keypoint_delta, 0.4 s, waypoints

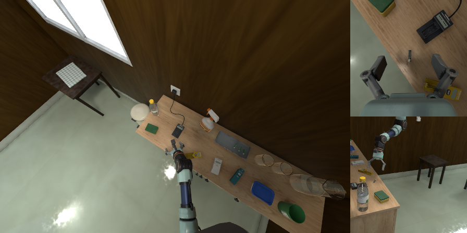R -13 841 102, -25 82 52, 91 1 42, 96. Base. Camera 1746, 0 93 36, 100 0 0

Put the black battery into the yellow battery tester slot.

R516551474496478537502477523 B500500500
